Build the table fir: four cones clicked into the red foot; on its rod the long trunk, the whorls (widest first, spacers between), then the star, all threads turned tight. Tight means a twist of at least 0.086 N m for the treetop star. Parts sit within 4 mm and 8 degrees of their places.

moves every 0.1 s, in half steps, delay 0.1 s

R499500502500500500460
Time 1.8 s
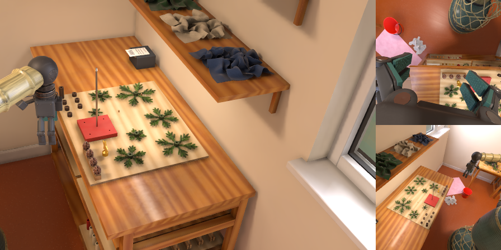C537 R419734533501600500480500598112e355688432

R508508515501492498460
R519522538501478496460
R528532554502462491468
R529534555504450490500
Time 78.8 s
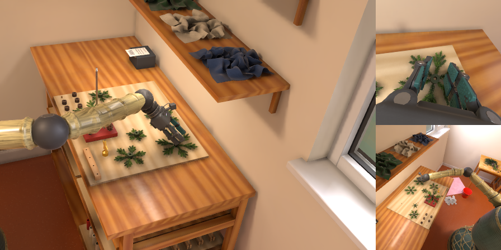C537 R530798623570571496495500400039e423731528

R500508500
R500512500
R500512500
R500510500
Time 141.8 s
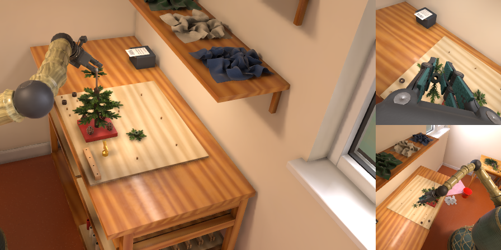C537 R430754677545570555578500437022e413700528

R488396438e472454432
R488394438e473460434
R490400435e473466434
R498410424e472474422
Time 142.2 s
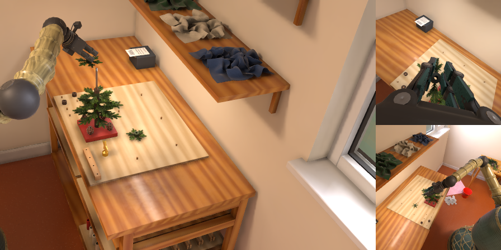C537 R428731663545570555578500437022e407691513

R506426412e474488411
R519452400e480506405
R532480397e484520403
R530504417e489526421
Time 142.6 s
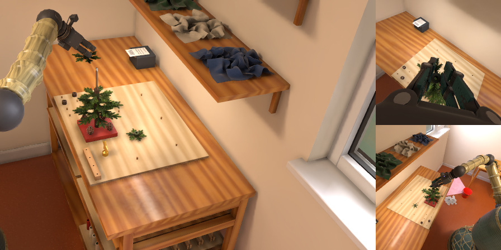C537 R430718643545570555578500437022e402688494

R522516445e495524448
R511514475
hold
hold
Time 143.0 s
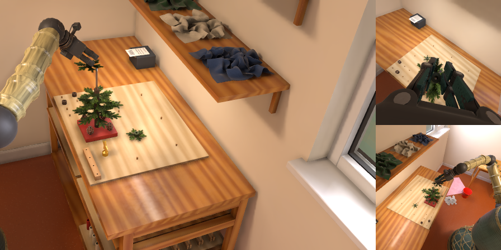C537 R434720633545571555578500437022e401693482

hold
R517500507
R532502515
R532508518
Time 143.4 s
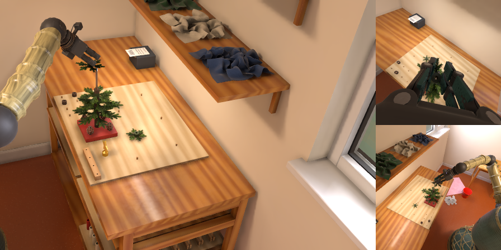C537 R436720634545571555578500437022e401693483

R524510515
R512508508
R506510502
R502512501e507512498
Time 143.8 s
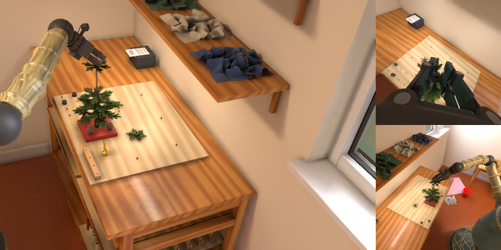C537 R441722636545571555578500437022e402693486

R500514500
hold
hold
hold
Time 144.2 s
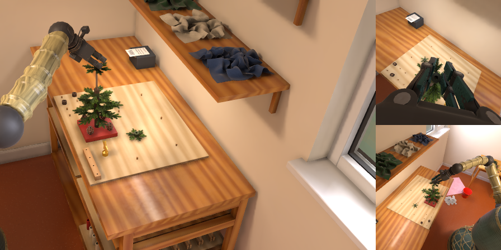C537 R441724636545571555578500437022e403695486

R499530502
R499560502e511524496
R500582500e515534495
R501588498e515534495
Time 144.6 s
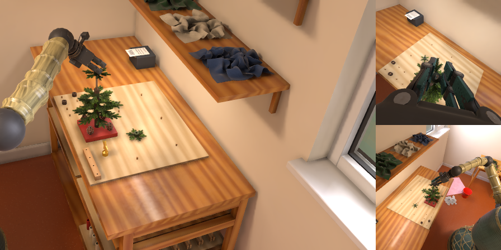C537 R441732637545571555578500437022e405697485

R499576502e514530496
R499558502e511524499
R500532500
hold
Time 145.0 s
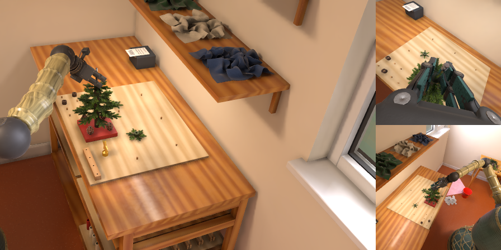C537 R441747637545571555578500437022e408704485

hold
hold
R499500502500500500516
hold
hold
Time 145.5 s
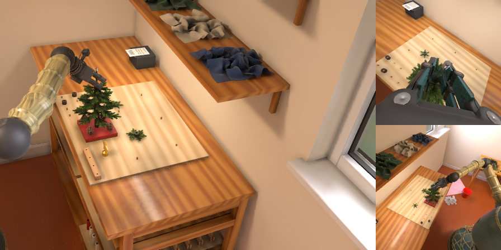C537 R441748636545571555578500437023e408704485

hold
hold
hold
R486478482
R472456468
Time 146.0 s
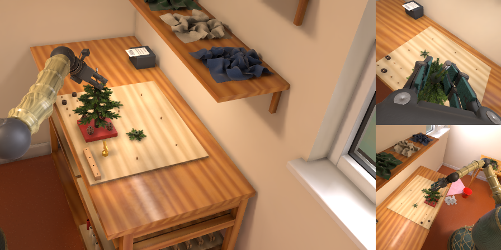C537 R441748637545571555578500437038e408704485

R465454464500502500500e478482467
R463472473500506500500e483486477
R447504488500514500500e487478497
R425524503500522500500e493468523
